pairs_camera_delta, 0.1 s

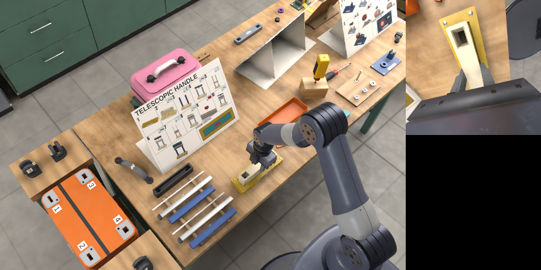R 216 119 1489, 1 55 84, 65 63 -42, 33. Base. Camera 2189, 0 -55 -84

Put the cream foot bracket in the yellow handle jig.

position x=+0 y=+4 z=+8 rotation rx=+0.1 ry=+0.0 rz=+0.0 grip=-33 | base forward=+0 left=+0 turn_left=+0.0
